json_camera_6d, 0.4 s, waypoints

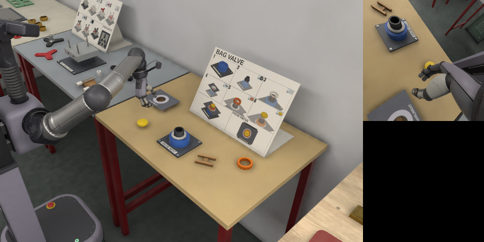R -122 -89 1520, 49 48 73, -39 87 -32, 29, tips 13 19 105, 20 60 105, 5 61 105, -8 34 55. Base. Camera 1766, -1 -81 -59
{"arm": {"position": [-0.122, -0.089, 1.520], "rotation": [0.783, 0.125, -0.609, -0.386, 0.866, -0.318], "gripper": 0.029, "thumb": [0.013, 0.019, 0.105], "index": [0.020, 0.060, 0.105], "middle": [0.005, 0.061, 0.105], "ring": [-0.008, 0.034, 0.055]}, "base": [0.000, 0.000, 0.000]}

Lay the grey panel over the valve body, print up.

{"arm": {"position": [-0.151, -0.114, 1.585], "rotation": [0.668, 0.439, -0.601, -0.608, 0.787, -0.101], "gripper": 0.030, "thumb": [0.013, 0.019, 0.105], "index": [0.020, 0.060, 0.105], "middle": [0.005, 0.061, 0.105], "ring": [-0.008, 0.034, 0.055]}, "base": [0.000, 0.000, 0.000]}
